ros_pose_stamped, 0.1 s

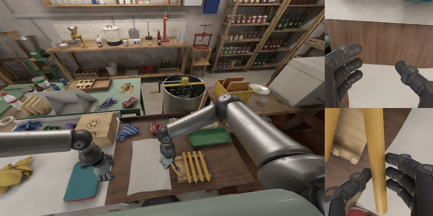R 360 -79 80, 6 -10 -99, -50 86 -11, 18, tips 0 -19 144, 23 17 146, 0 17 146, -23 17 146. L 332 265 133, 0 0 -100, 100 -1 0, 49, tips 0 34 145, 23 -33 147, 0 -33 147, -23 -33 147. Base. Camera 135 -7 816, 68 -8 -73, -11 -99 0
right_pose: {position: {x: 0.3595, y: -0.0787, z: 0.0798}, orientation: {x: -0.261, y: 0.964, z: -0.055, w: 0.014}}
right_gripper: {position: 0.0184}
right_thumb: {thumb_x: 0.0000, thumb_y: -0.0188, thumb_z: 0.1445}
right_index: {index_x: 0.0230, index_y: 0.0173, index_z: 0.1464}
right_middle: {middle_x: 0.0000, middle_y: 0.0173, middle_z: 0.1464}
right_ring: {ring_x: -0.0230, ring_y: 0.0172, ring_z: 0.1464}
left_pose: {position: {x: 0.3316, y: 0.2646, z: 0.1334}, orientation: {x: -0.710, y: -0.704, z: -0.001, w: 0.001}}
left_gripper: {position: 0.0492}
left_thumb: {thumb_x: 0.0000, thumb_y: 0.0342, thumb_z: 0.1448}
left_index: {index_x: 0.0230, index_y: -0.0327, index_z: 0.1467}
left_middle: {middle_x: 0.0000, middle_y: -0.0327, middle_z: 0.1467}
left_ring: {ring_x: -0.0230, ring_y: -0.0327, ring_z: 0.1467}
base: {forward: 0.0000, left: 0.0000, turn_left: 0.000}

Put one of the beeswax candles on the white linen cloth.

right_pose: {position: {x: 0.3644, y: -0.0621, z: 0.0792}, orientation: {x: -0.323, y: 0.944, z: -0.056, w: 0.021}}
right_gripper: {position: 0.0035}
right_thumb: {thumb_x: 0.0000, thumb_y: -0.0091, thumb_z: 0.1411}
right_index: {index_x: 0.0230, index_y: 0.0114, index_z: 0.1445}
right_middle: {middle_x: 0.0000, middle_y: 0.0114, middle_z: 0.1445}
right_ring: {ring_x: -0.0230, ring_y: 0.0113, ring_z: 0.1445}
left_pose: {position: {x: 0.3316, y: 0.2644, z: 0.1335}, orientation: {x: -0.710, y: -0.704, z: -0.001, w: 0.001}}
left_gripper: {position: 0.0497}
left_thumb: {thumb_x: 0.0000, thumb_y: 0.0347, thumb_z: 0.1448}
left_index: {index_x: 0.0230, index_y: -0.0331, index_z: 0.1468}
left_middle: {middle_x: 0.0000, middle_y: -0.0331, middle_z: 0.1468}
left_ring: {ring_x: -0.0230, ring_y: -0.0331, ring_z: 0.1468}
base: {forward: -0.0002, left: 0.0000, turn_left: 0.000}
